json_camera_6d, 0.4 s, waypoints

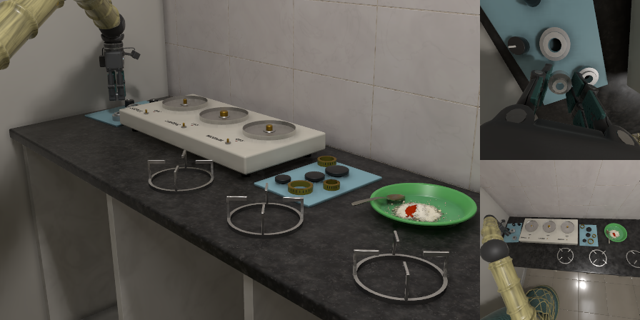R -414 -225 2188, 2 94 33, 10 33 -94, 36. Base. Camera 597, -2 -94 -34
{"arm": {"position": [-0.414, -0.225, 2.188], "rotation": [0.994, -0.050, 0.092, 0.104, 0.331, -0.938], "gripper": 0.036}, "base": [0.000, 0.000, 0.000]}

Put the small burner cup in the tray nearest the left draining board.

{"arm": {"position": [-0.288, -0.253, 2.109], "rotation": [0.994, -0.051, 0.092, 0.103, 0.328, -0.939], "gripper": 0.030}, "base": [0.000, 0.000, 0.000]}
